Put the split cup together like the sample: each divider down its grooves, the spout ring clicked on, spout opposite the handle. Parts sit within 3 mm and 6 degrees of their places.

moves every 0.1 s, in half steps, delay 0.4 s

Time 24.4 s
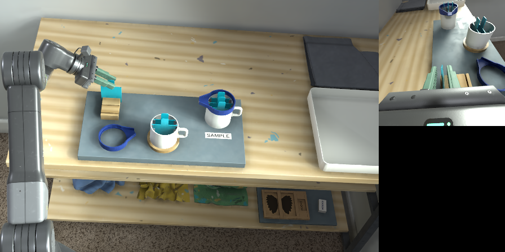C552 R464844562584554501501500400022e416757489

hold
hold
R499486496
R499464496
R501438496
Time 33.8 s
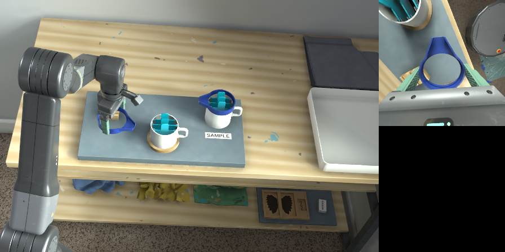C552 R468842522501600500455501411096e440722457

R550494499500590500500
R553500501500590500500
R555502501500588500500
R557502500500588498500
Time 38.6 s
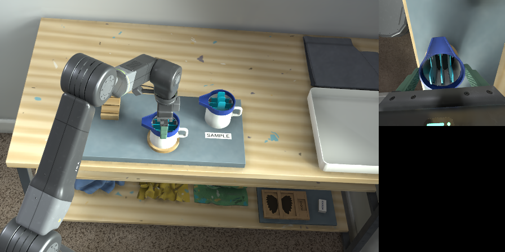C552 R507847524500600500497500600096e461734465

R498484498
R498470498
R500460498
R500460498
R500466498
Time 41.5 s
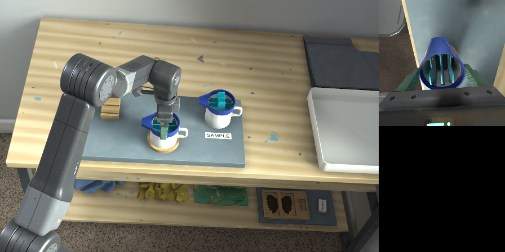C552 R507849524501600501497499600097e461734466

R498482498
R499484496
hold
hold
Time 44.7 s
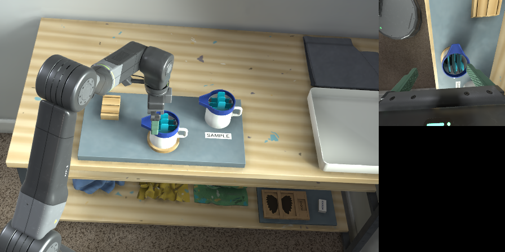C552 R500824512500600500497500600110e452719448

hold
hold
hold
hold
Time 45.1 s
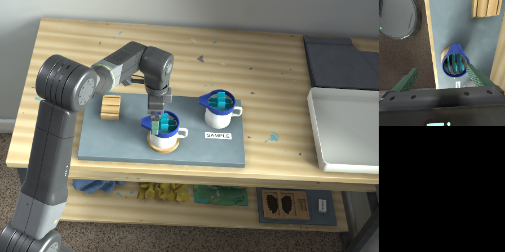C552 R500824512500600500497500600110e452719448

done
